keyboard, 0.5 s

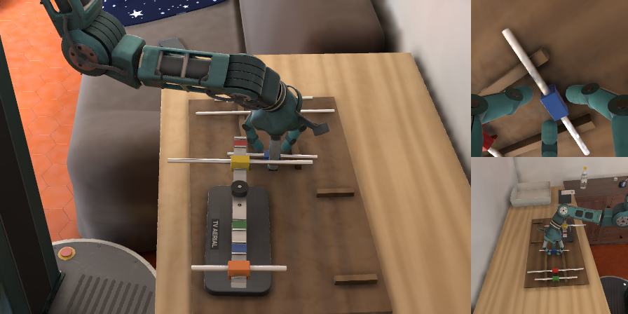R 92 882 973, 1 99 14, -88 8 -47, 42, tips 0 -29 152, 26 15 152, -25 14 153. Camera 916, 2 68 73, 100 -2 0

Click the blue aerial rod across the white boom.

> x18 thumb 0 9 0 index -6 -3 0 middle 8 -5 0
